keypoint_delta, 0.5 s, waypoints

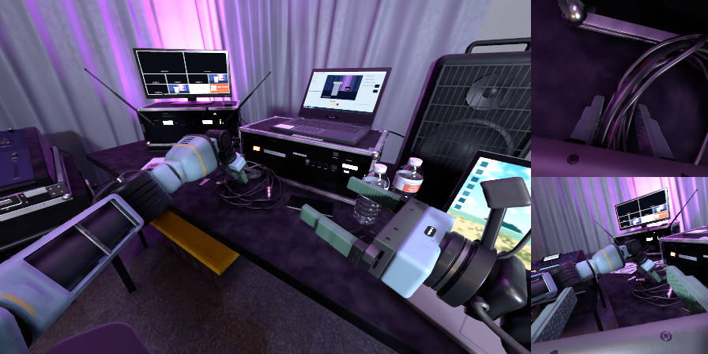R 103 161 230, -64 -7 77, 77 0 64, 110. L -102 379 687, 27 89 37, 81 0 -58, 39. Head 34 28. Camera 396, 0 48 88, 100 0 0

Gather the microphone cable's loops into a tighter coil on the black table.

R500500500 L500500501493501505506500495 E499500
